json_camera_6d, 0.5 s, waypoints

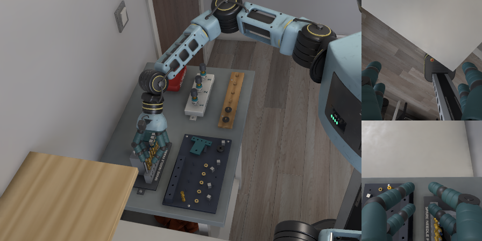R -89 105 1172, -5 97 24, -96 -11 25, 19, tips 19 -18 131, 19 17 131, -19 17 131, -19 -18 131. L 191 338 737, 11 67 73, -35 -66 66, 112, tips 19 66 131, 19 -66 131, -19 -66 131, -19 66 131. Base. Camera 1072, -11 -68 -73
{"right": {"position": [-0.089, 0.105, 1.172], "rotation": [-0.269, 0.214, -0.939, -0.962, -0.115, 0.249], "gripper": 0.019, "thumb": [0.019, -0.018, 0.131], "index": [0.019, 0.017, 0.131], "middle": [-0.019, 0.017, 0.131], "ring": [-0.019, -0.018, 0.131]}, "left": {"position": [0.191, 0.338, 0.737], "rotation": [-0.929, 0.332, -0.161, -0.351, -0.660, 0.665], "gripper": 0.112, "thumb": [0.019, 0.066, 0.131], "index": [0.019, -0.066, 0.131], "middle": [-0.019, -0.066, 0.131], "ring": [-0.019, 0.066, 0.131]}, "base": [0.000, 0.000, 0.000]}

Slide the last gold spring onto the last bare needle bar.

{"right": {"position": [-0.004, 0.204, 1.174], "rotation": [-0.268, 0.211, -0.940, -0.962, -0.110, 0.250], "gripper": 0.019, "thumb": [0.019, -0.018, 0.131], "index": [0.019, 0.017, 0.131], "middle": [-0.019, 0.017, 0.131], "ring": [-0.019, -0.017, 0.132]}, "left": {"position": [0.191, 0.338, 0.737], "rotation": [-0.930, 0.331, -0.162, -0.351, -0.660, 0.664], "gripper": 0.112, "thumb": [0.019, 0.066, 0.131], "index": [0.019, -0.066, 0.131], "middle": [-0.019, -0.066, 0.131], "ring": [-0.019, 0.066, 0.131]}, "base": [0.000, 0.000, 0.000]}
